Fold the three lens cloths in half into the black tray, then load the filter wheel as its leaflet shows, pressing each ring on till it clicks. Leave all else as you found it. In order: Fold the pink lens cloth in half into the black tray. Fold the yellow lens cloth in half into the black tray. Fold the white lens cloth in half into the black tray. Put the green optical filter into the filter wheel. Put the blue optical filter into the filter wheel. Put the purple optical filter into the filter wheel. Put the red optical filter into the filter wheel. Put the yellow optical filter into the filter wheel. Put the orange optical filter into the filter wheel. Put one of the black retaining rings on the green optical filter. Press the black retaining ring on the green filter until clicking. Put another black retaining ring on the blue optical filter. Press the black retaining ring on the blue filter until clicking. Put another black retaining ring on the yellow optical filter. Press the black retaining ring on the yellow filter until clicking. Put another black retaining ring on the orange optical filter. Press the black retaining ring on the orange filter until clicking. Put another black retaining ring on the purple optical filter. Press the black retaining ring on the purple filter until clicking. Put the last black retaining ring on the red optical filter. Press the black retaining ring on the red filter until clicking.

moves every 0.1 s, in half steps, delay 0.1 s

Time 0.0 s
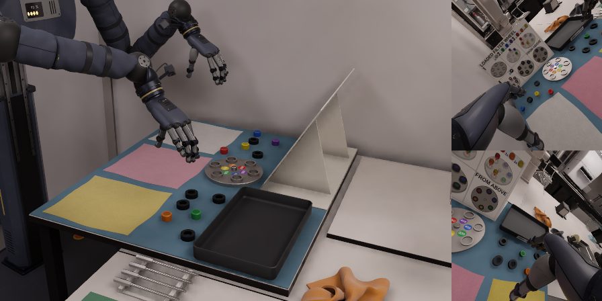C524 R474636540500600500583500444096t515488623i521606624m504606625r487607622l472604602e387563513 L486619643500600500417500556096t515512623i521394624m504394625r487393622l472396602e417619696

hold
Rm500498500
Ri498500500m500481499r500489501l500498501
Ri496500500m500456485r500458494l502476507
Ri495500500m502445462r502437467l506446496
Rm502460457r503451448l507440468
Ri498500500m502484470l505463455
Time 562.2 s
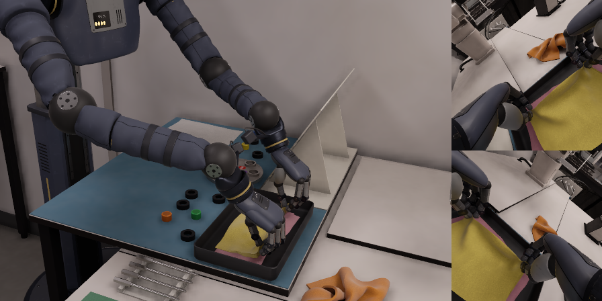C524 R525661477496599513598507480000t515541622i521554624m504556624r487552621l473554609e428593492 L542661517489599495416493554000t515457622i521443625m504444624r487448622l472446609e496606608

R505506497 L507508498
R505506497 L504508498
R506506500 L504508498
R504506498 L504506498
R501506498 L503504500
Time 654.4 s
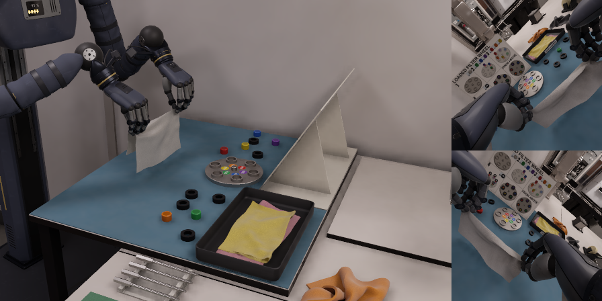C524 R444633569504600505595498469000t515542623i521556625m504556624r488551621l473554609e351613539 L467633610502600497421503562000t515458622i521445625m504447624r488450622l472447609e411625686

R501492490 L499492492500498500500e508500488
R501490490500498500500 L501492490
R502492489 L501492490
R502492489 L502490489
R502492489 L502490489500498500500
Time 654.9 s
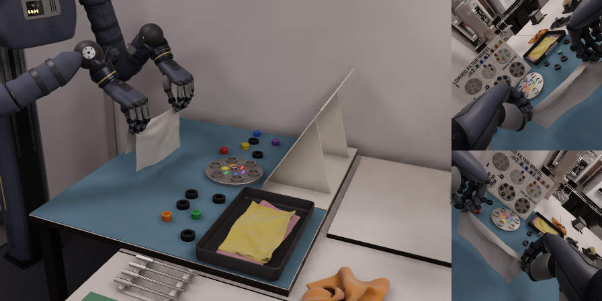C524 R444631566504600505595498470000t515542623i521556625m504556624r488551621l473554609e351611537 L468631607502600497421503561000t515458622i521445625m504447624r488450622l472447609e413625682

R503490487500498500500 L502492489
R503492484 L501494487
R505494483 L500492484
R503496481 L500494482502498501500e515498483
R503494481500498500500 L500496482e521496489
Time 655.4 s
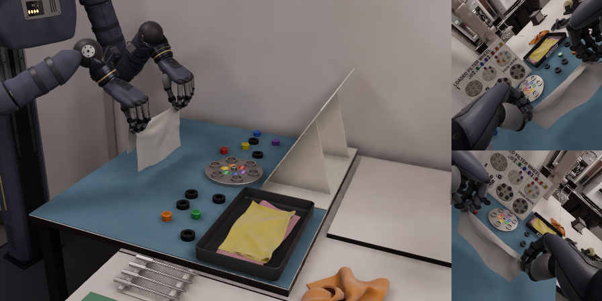C524 R445629562504600505596498471000t515542623i521556625m504556624r488551621l473554609e351610535 L468629603501600498420502560000t515458622i521445625m504447624r488450622l472447609e415625678

R504494480 L503496481500498500500e522494493
R503494479500498500500 L502494480e519494493
R503496479 L502494480499498502500e515496486
R503496479500498500500 L500496479499498502500e510498482
R503496476 L500494476e513496482
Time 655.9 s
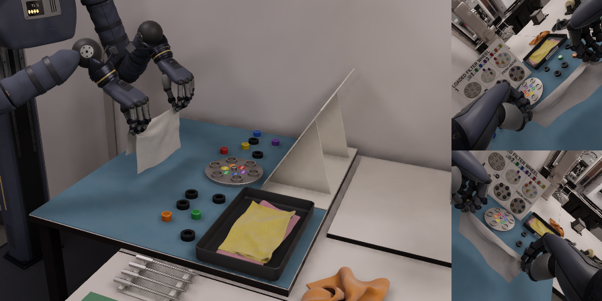C524 R446628557504600506596498472000t515542623i521556625m504556624r488551621l473554609e351608532 L468628598501600497419502559000t515458622i521445625m504447624r488450622l472447609e420623675

R504494474500498500500 L500494476500498500500e518494486
R504494474500498500500 L501496477e519492487
R502496473500498500500 L500496476500498500500e521492489
R502496473 L500496476e522492487
R502496473500498500500 L498496475500498500500e520492486
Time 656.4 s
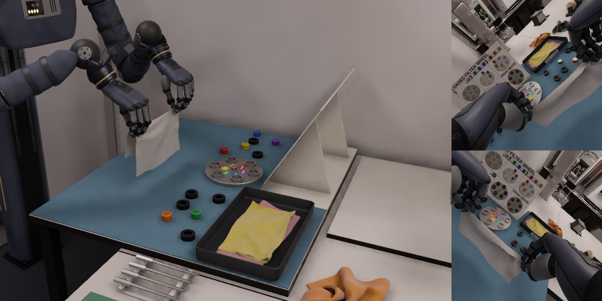C524 R447627550504600506596498474000t515542623i521556625m504556624r488551621l473554609e350606528 L468627591501600498418502557000t515458622i521445625m504447624r488450622l472447609e425621671

R502496473 L498494475499498502500e519492485
R502496473500498500500 L498496475499498502500e519490485
R502496473 L500496473e519490485
R502496473501498498500 L501498474500498500500e519490485
R502496473500498500500 L498498475e519490485
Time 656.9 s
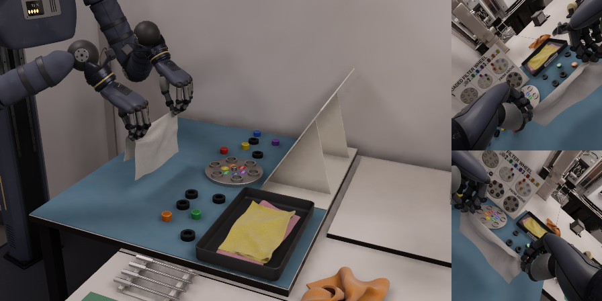C524 R448626542504600506597498476000t515542623i521556625m504556624r488551621l473554609e348603525 L468626584500600497417502556000t515458622i521445625m504447624r488450622l472447609e430619667

R501498474500498500500 L500496476500498500500e518490486
R501498474 L499496477500498500500e518490486
R501498474500498500500 L499498477e518490486
R501498474 L499500477499498502500e516490488
R501498477500498500500 L499498477e515488486
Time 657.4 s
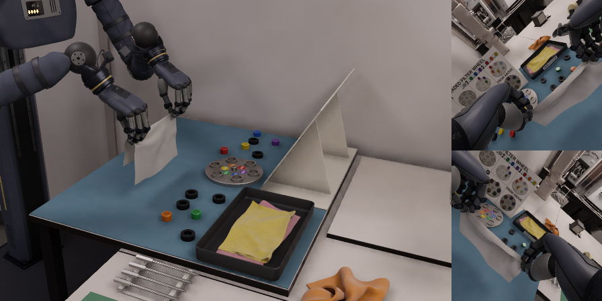C524 R448626535503600506597498477000t515542623i521556625m504556624r488551621l473554609e347601523 L468625578500600497416502554000t515458622i521445625m504447624r488450622l472447609e435616663

R500498479 L497498479498498499500e515488486
R500498479500498500500 L499498480498498499500e516488488
R500498479 L500498482e515488489
R500500482 L499498483e515488489
R500500484 L498500485e515488489
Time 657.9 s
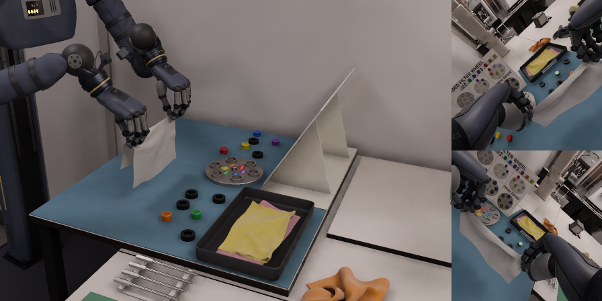C524 R449625530503600506598498479000t515542623i521556625m504556624r488551621l473554609e347599521 L468625573500600496415502553000t515458622i521445625m504447624r488450622l472447609e439613660

R500500484498498499500 L498500485500498500500e515488489
R500498484 L499498486e515488489
R499498486 L499498486e514488491
R499498486 L499500489e508492491
R501500487 L499500489e504494490
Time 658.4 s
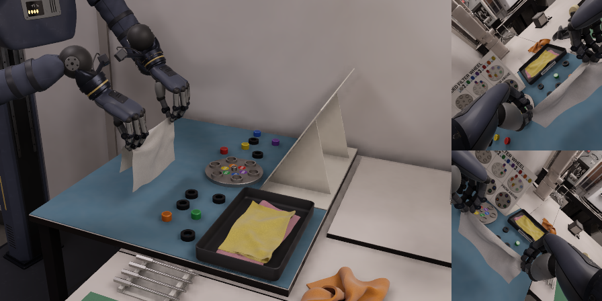C524 R449625525504600506598498479000t515542623i521556625m504556624r488551621l473554609e346598520 L467625569500600497415502552000t515458622i521445625m504447624r488450622l472447609e442610657

R501500490500498500500 L498500490e505494491
R501500490 L498500490499498502500e511490494
R501500490 L499500492e512488495
R499500492 L499498492e512488495
R498498493 L498498493
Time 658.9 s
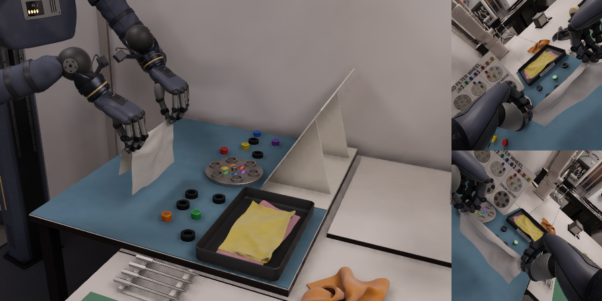C524 R449625523504600506598498480000t515542623i521556625m504556624r488551621l473554609e346598519 L467625566500600496414502552000t515458622i521445625m504447624r488450622l472447609e445608656

R498498493 L498500493
hold
hold
hold
hold
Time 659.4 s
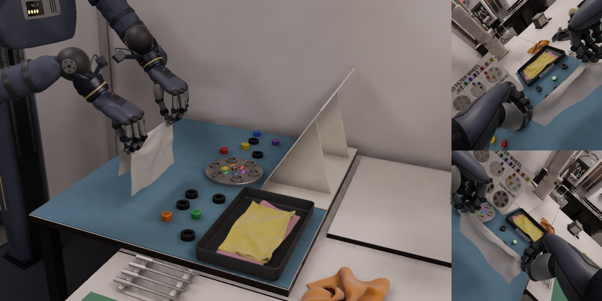C524 R449625522504600506598498480000t515542623i521556625m504556624r488551621l473554609e346597519 L467625565500600496414502552000t515458622i521445625m504447624r488450622l472447609e445607655

R500500500
B504500500
B513500500
B525500500
B537500500
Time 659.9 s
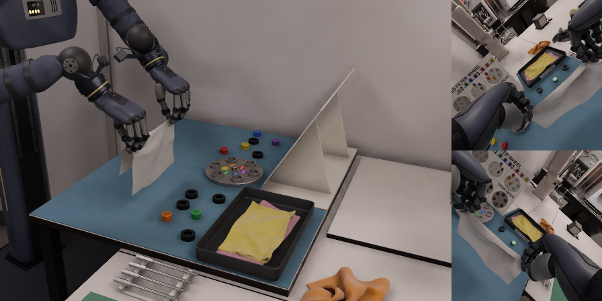C524 R452624520504600505598497480000t515542623i521556625m504556624r488551621l473554609e350597516 L470624563500600496414502552000t515458622i521445625m504447624r488450622l472447609e449608652

B548500500
B557500500
B562500501
B565500501
B565500501
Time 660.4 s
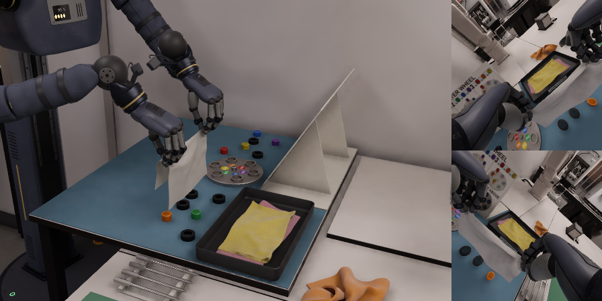C524 R478625502504600506598498480000t515542623i521556625m504556624r488551621l473554609e375597499 L496625545500600496414502551000t515458622i521445625m504447624r488450622l472447609e474608635

B562500501
B557500501
B549500500
B539500500
B527500500
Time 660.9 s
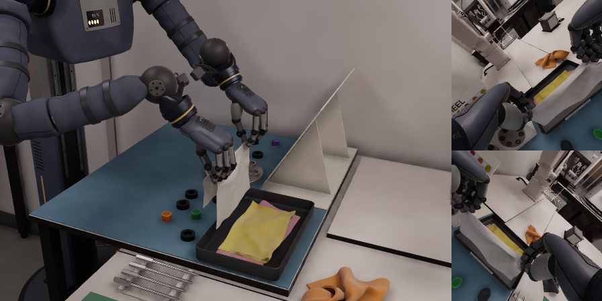C524 R502626486503600506598498481000t515542623i521556625m504556624r488551621l473554609e398597483 L520625529499600496414501551000t515458622i521445625m504447624r488450622l472447609e497607620

B514500500
hold
hold
hold
hold
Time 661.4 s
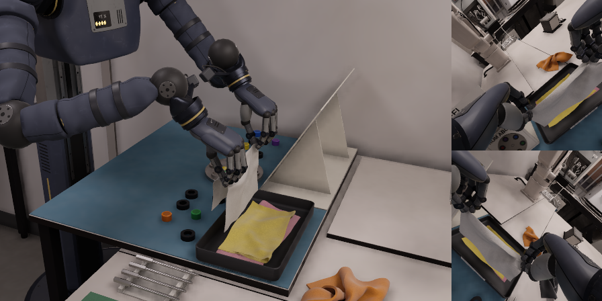C524 R504625485504600506598497481000t515542623i521556625m504556624r488551621l473554609e401597481 L522625528500600496414502551000t515458622i521445625m504447624r488450622l472447609e500607617

hold
hold
hold
hold
hold
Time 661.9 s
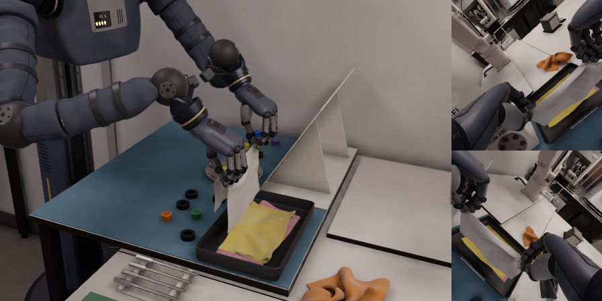C524 R504625484504600506598498481000t515542623i521556625m504556624r488551621l473554609e401597481 L522625528500600496414502551000t515458622i521445625m504447624r488450622l472447609e500608618

hold
hold
hold
hold
hold
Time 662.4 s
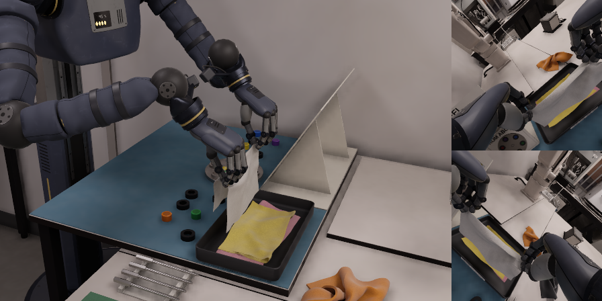C524 R504625484504600506598498481000t515542623i521556625m504556624r488551621l473554609e401597481 L522625528500600496414502551000t515458622i521445625m504447624r488450622l472447609e500608618

hold
hold
hold
hold
hold
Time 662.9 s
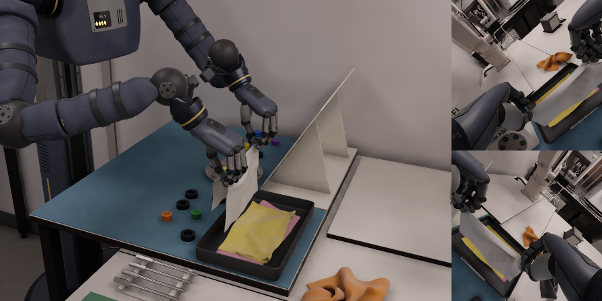C524 R504625484504600506598498481000t515542623i521556625m504556624r488551621l473554609e401597481 L522625528500600496414502551000t515458622i521445625m504447624r488450622l472447609e500608618

hold
hold
hold
hold
hold
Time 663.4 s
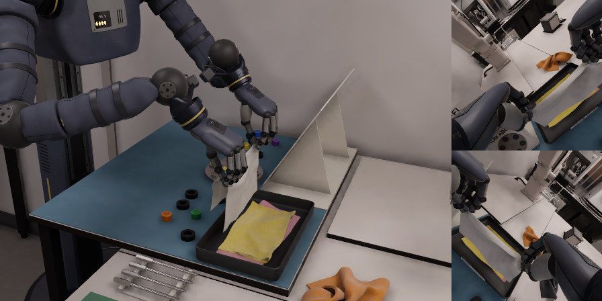C524 R504625484504600506598498481000t515542623i521556625m504556624r488551621l473554609e401597481 L522625528500600496414502551000t515458622i521445625m504447624r488450622l472447609e500608618

hold
hold
hold
hold
hold
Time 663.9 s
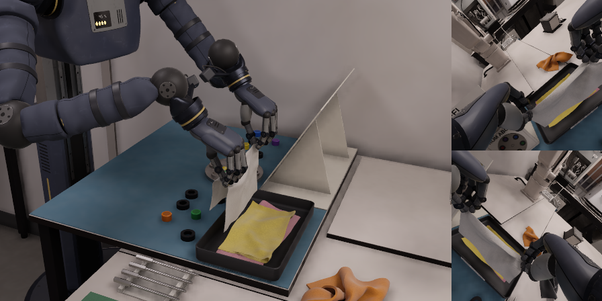C524 R504625484504600506598498481000t515542623i521556625m504556624r488551621l473554609e401597481 L522625528500600496414502551000t515458622i521445625m504447624r488450622l472447609e500608618

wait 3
R497502500 L497502500
R497504500
R497504500 L497504500
R497504500 L497504500
R497504500 L497504500
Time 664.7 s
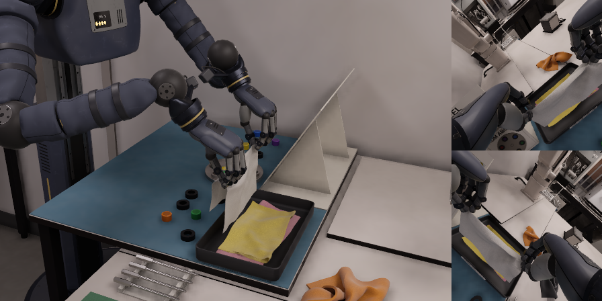C524 R504626484503600506598498481000t515542623i521556625m504556624r488551621l473554609e401598481 L522626528500600496414502551000t515458622i521445625m504447624r488450622l472447609e499608618

R497504500 L496504499
R497506500 L496504499
R497508500 L496506502
R496508502 L496506502
R496508502 L497508500
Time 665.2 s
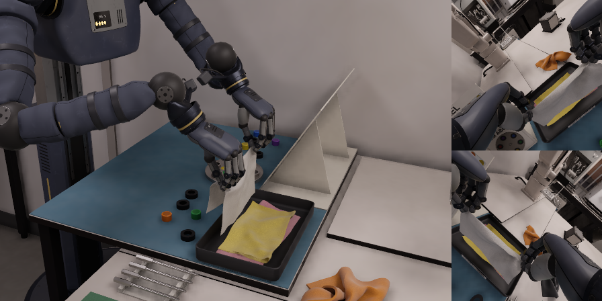C524 R503628484504600506598498481000t515542623i521556625m504556624r488551621l473554609e399598481 L521627528500600496414502551000t515458622i521445625m504447624r488450622l472447609e499609618

R497508500 L497508500
R498510499502498501500 L497508500
R500512500 L500508500
R502512501 L500508500
R502512501 L500510500502500501500
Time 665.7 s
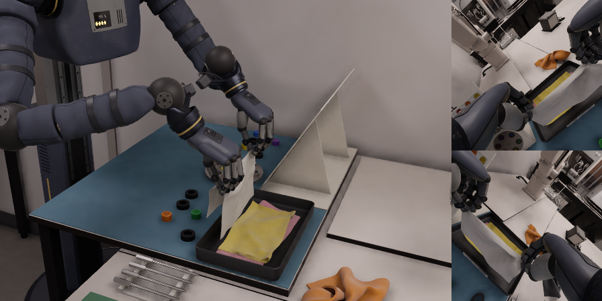C524 R503631485503600506598498482000t515542623i521556625m504556624r488551621l473554609e399599482 L520629528500600496414502551000t515458622i521445625m504447624r488450622l472447609e498609619

R500512500 L500510500
R501514498500500503500 L501510498
R501514498 L503510500
R503512500 L503510500500500503500
R503512500 L503512500
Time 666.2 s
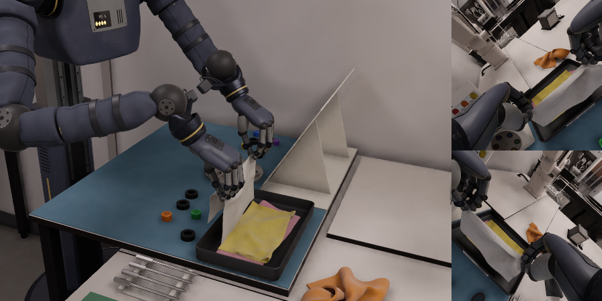C524 R503634484501600507598500482000t515542623i521556625m504556624r488551621l473554609e400600483 L521632527498600497414500551000t515458622i521445625m504447624r488450622l472447609e497610619

R502512501 L501510498
R500512500 L501510498
R501512498 L503510500
R504510498 L503510500
R503510500 L503508500
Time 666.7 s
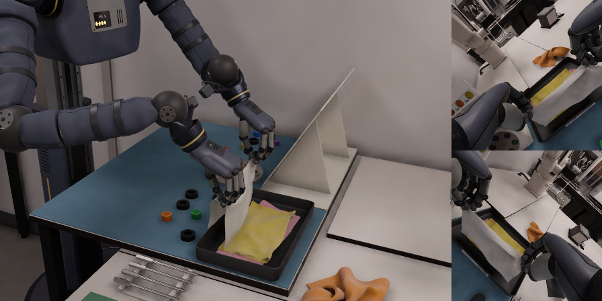C524 R504637484502600507598500482000t515542623i521556625m504556624r488551621l473554609e400601483 L521635527498600497414500551000t515458622i521445625m504447624r488450622l472447609e497610619

R503508500 L503508500
R501508498 L503508500
R501506498 L501506498
R503506500 L501506498
R503506500 L501506498
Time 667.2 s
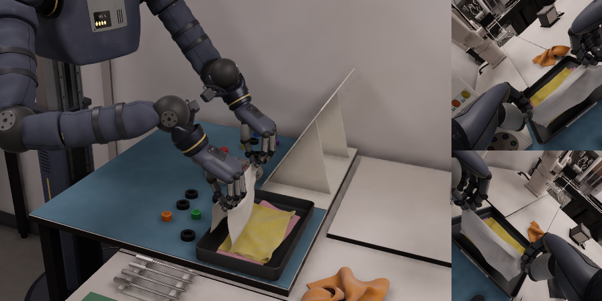C524 R504639484502600507598500482000t515542623i521556625m504556624r488551621l473554609e400601484 L522637527498600497414500551000t515458622i521445625m504447624r488450622l472447609e497610619

R501504498 L503504500
R501504498 L502504501
R503504500
R502504501 L500504500
L501502498
